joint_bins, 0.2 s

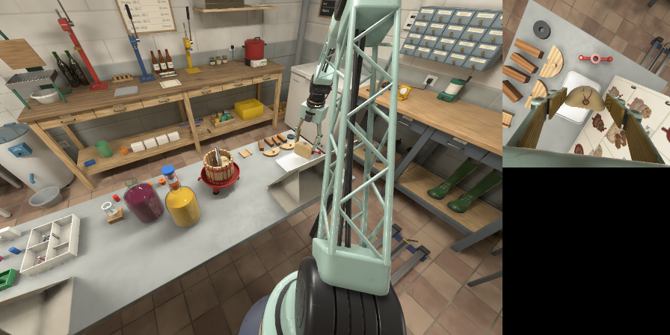R joints 42 48 92 0 40 28, 667 -566 920, 0 -1 -100, -93 -36 0, 100. Torso joints 155. Camera 51 168 1588, 62 -36 -70, -50 -86 0

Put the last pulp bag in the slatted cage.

127 118 126 127 140 100 123 128
